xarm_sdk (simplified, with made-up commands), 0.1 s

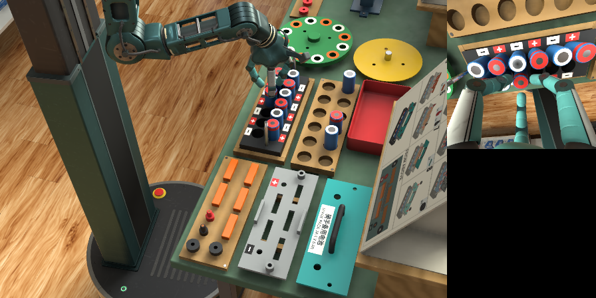R 348 108 92, 0 0 -100, -72 -70 0, 35, tips 0 -26 152, 22 13 152, -22 13 152. Base. Camera 563 -1014 1114, -21 64 -74, 97 22 -8
arm.set_servo_cartesian([347.9, 108.1, 91.7, -179.9, 0.2, -45.6])
arm.set_gripper_position(202)
arm.move_thumb(0.0, -26.5, 151.7)
arm.move_index(22.3, 12.9, 152.1)
arm.move_middle(-21.9, 12.6, 151.8)
base.move(0.0, 0.0, 0.0)

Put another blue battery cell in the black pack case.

arm.set_servo_cartesian([358.9, 100.5, 106.6, -179.9, 0.2, -45.1])
arm.set_gripper_position(229)
arm.move_thumb(0.0, -28.9, 151.6)
arm.move_index(23.9, 13.7, 151.9)
arm.move_middle(-24.5, 14.4, 151.8)
